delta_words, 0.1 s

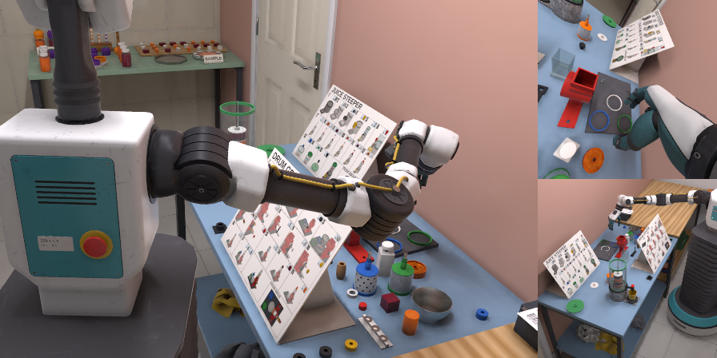R 377 645 1194, 0 100 0, -6 0 100, 68, tips 15 6 124, 24 88 125, 6 88 125, -10 40 66, -21 39 59. Base. Camera 822, 2 45 89, 100 -4 0

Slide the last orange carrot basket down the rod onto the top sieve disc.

R right 19 down 47 near 24 cw 6 close 1t500500500i500500500m500500500r499500500l499500500 B500500500
